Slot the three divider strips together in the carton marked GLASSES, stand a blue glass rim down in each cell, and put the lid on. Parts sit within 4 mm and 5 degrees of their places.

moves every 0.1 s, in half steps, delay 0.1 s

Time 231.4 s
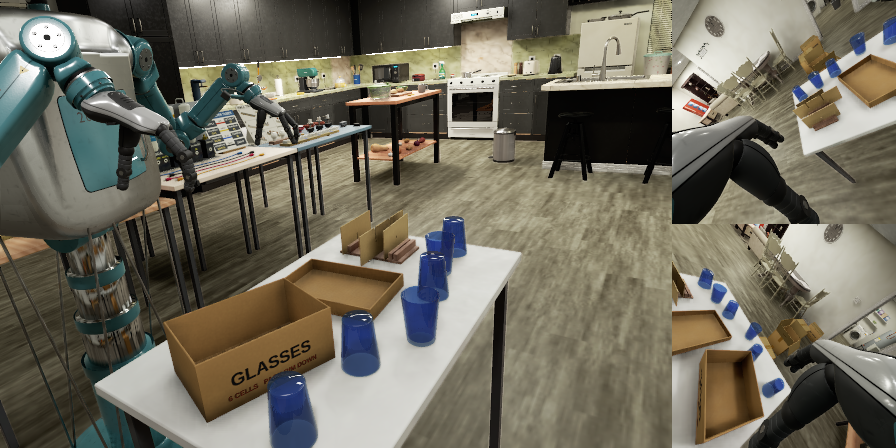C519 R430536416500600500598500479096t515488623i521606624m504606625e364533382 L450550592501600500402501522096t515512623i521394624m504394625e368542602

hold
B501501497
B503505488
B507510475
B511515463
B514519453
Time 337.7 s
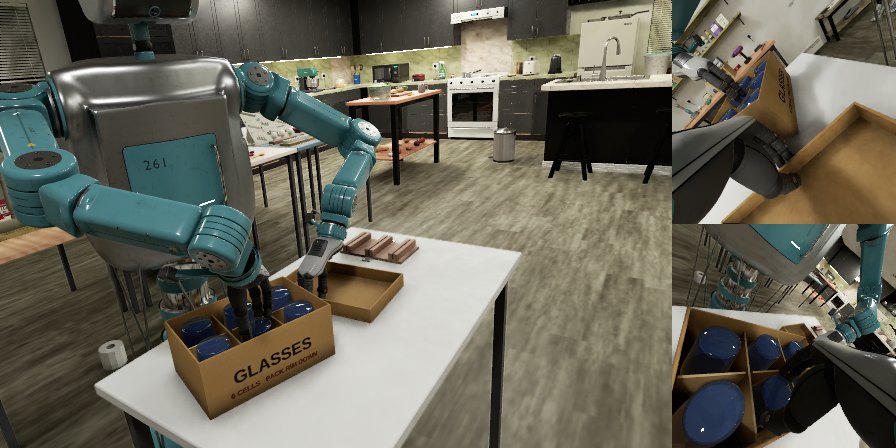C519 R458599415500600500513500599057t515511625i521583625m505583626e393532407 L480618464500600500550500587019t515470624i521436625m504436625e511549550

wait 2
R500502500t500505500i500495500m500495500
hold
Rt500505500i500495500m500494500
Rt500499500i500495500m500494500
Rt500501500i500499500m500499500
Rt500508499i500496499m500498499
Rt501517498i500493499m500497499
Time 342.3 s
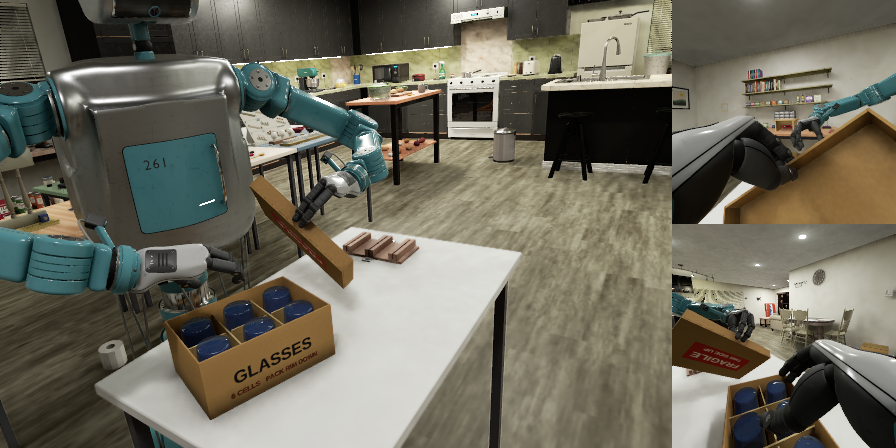C519 R444576414522565573597479489056t515511625i521582625m504582626e343534395 L478566454426556462491547588000t515461624i522449625m505445625e510544563

R480494496556512514500e485552525 L493438474486482553500e453570497
R479496498556510514500e487554528 L493438471485484555500e441580486
R479496498556510514500e487552531 L491440467486488556500e437578473
R479496498556510514500e487552533 L490440463489492556500e441570462
R477498499556510514500e484552536 L489442458492498556500e451558450
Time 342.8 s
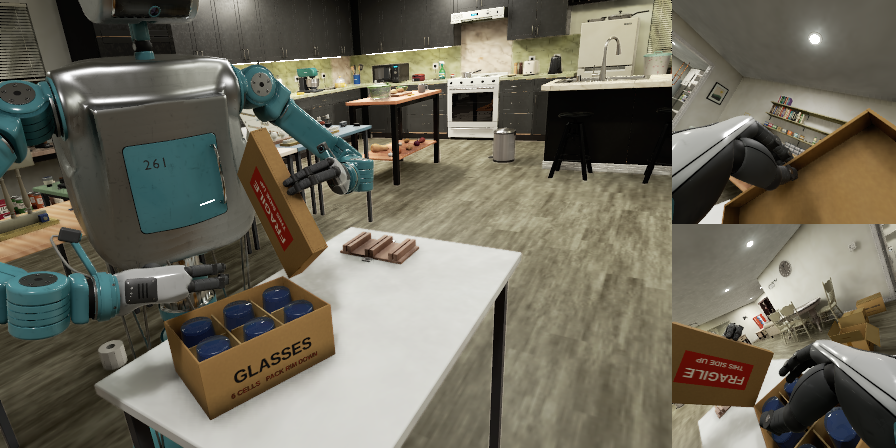C519 R438572414526520594596504473056t515511625i521582625m504582626e338549403 L476546445416505446453542578000t515460624i522449625m505445625e495565559

R477500499556510514500e484550539 L489444456492506556500t505476490m500509496e457550439
R477500502558510512500e481548542 L488448451493514555500e461542428
R476500503558510512500e480546546 L487452447495518554500e460536420
R476500503556508514500e478546550 L484456441495520554500e457530415
R476498503556508514500e478544553 L483462440495522554500e449526411
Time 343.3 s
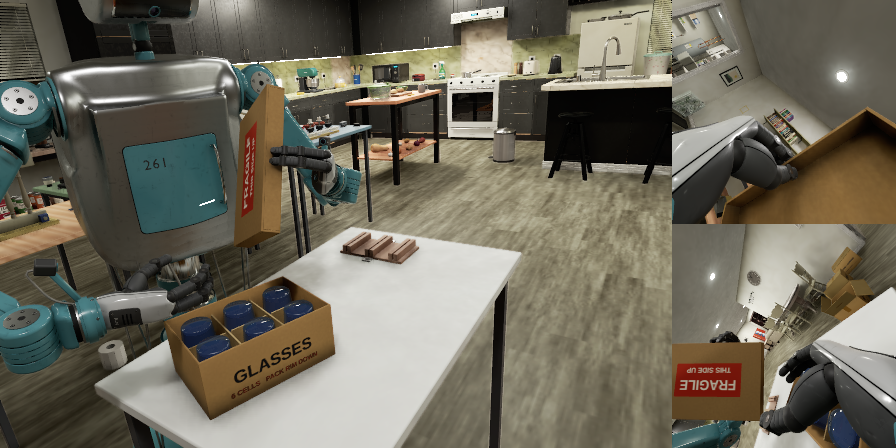C519 R432570414535475590591530473056t515511625i521582625m504582626e333562415 L472531432419460458447521582000t515460624i522448625m505445626e484576539

R477498505558510512500e475540556 L482474436495524554500e437522408
R476500506556510514500e471532557 L480486431496524552500
R474500507556510514500e469532561 L480502434495522548500
R474500507558510512500e468526562 L483516445497518544500
R474500507558510512500e466522564 L487524463499514534500
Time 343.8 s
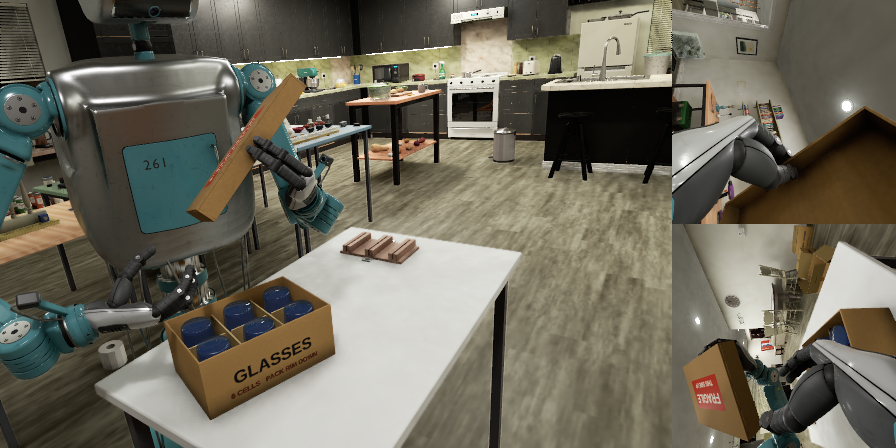C519 R426569415548439563584552487056t515511625i521582625m504582626e325570430 L468528416439424476460503592000t515460624i522448625m505445626e467579517

R473496509556508514500e463516564 L492522477499508523500
R468494510550508513500e462508559 L498514489500504511500
R468494510542506510500e462502554
R477490510527504505500e476500539 Lt506477490i497515493m500510495
R493486510513502502500e488502522
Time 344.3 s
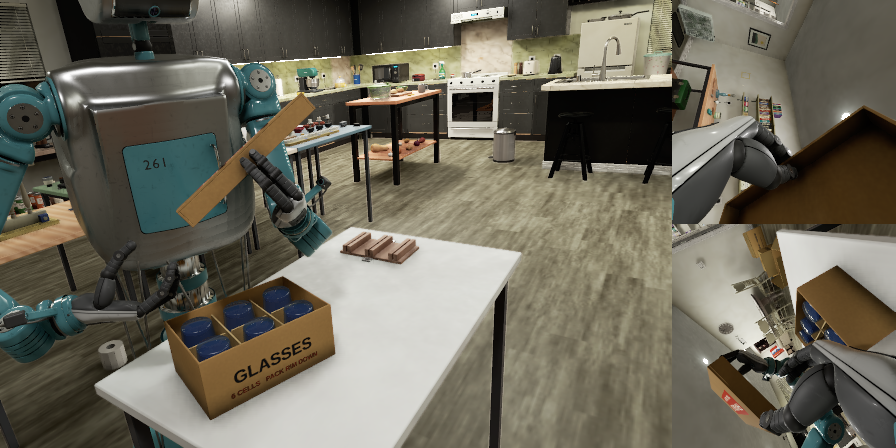C519 R419567416558425531578562505056t515511625i521582625m504582626e316572445 L468530413447418479464500593000t515460624i521448626m505445626e463579513

R518474514
R542466519501500499500
R549464520
R542468516
R525482510
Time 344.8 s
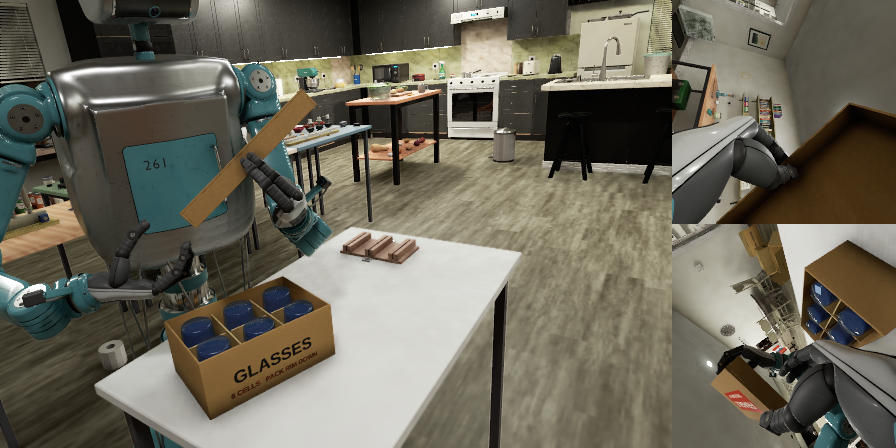C519 R427559420558424529578562506056t515511625i521582625m504582626e318573444 L468530413446418479464500593000t515459624i517447625m505446625e463579513

hold
hold
hold
R514496512506504497500t500504500i500495500m500494500
R530492524512506495500
R540482526510504496500t500505500i500495500m500494500
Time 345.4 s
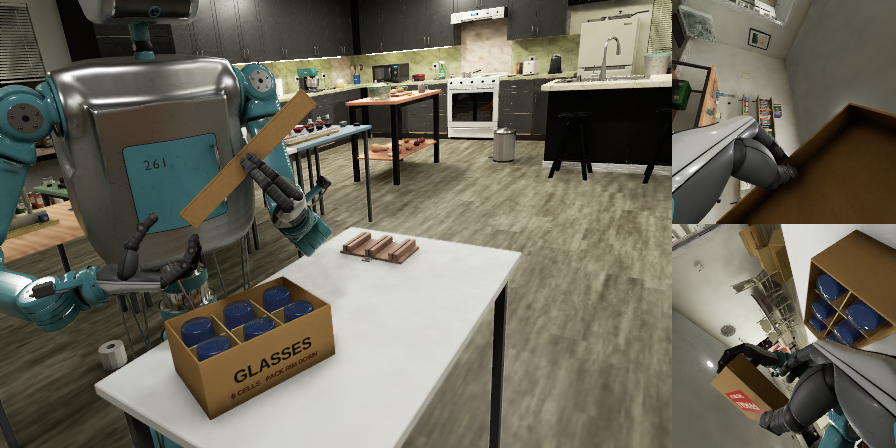C519 R431557422557422526579560507052t515513625i521580626m504579626e321576446 L468530413446418479464500593000t515459624i517447625m505446625e463579513

R542472519t500504500i500495500m500494500
R539466513t500504500i500495500m500494500
R536466510t500505500i500495500m500494500
R529470511t500505500i500495500m500494500 Lt505478490
R521474508t500505500i500494500m500494500
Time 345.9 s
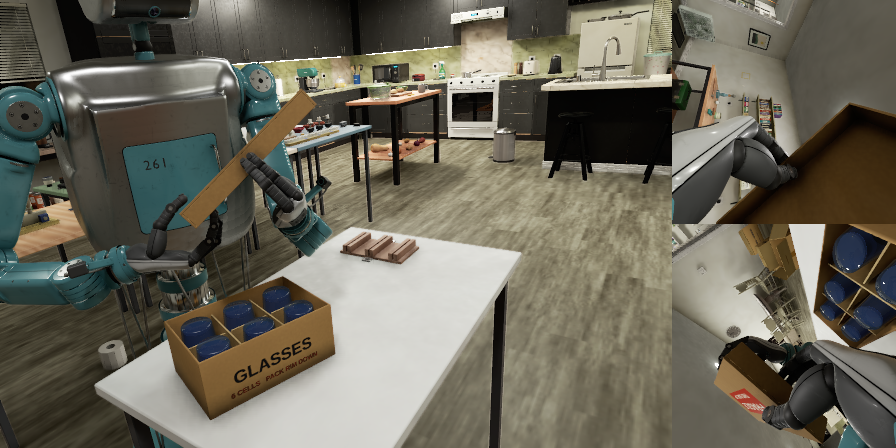C519 R440550426556421523580559508038t515519625i521573626m504571626e326577443 L468530413446418479464500593000t515459624i517447625m505446625e463579513

R511480506t500505500i500494500m500494500
R506486503t500506500i500494500m500494500
R499492501t500506500i500494500m500494500
R496492501t500506500i500494500m500494500
R494494500t500506500i500494500m500494500
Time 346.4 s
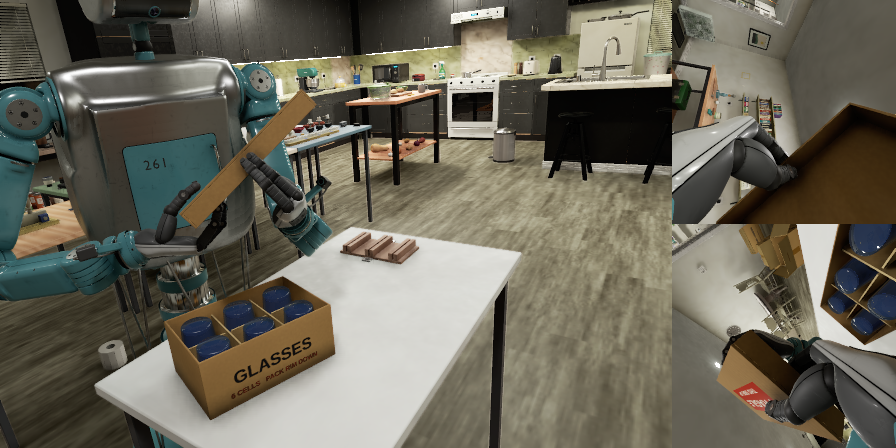C519 R443545427557421523580560508020t515527625i521563626m504561626e328576439 L468530413446418479464500593000t515459624i517447625m505446625e463579513

R497496500t500506500i500494500m500494500
R499498499t500506500i500494500m500494500
Rt500506499i500494499m500494499
Rt500506499i500494499
Rt500502499i500498499m500498499 Lt504478491i503517493
